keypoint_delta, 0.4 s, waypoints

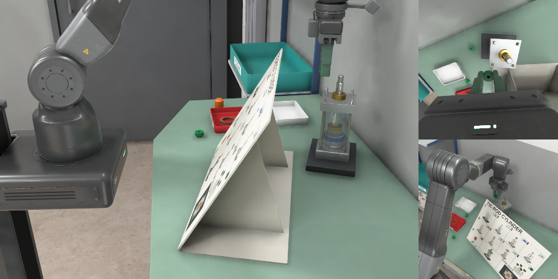R 264 317 1020, 0 100 0, -16 0 -99, 21. Base. Camera 531, -1 44 90, 100 2 0

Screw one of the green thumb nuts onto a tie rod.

R506500485497500480504500521 B500500500
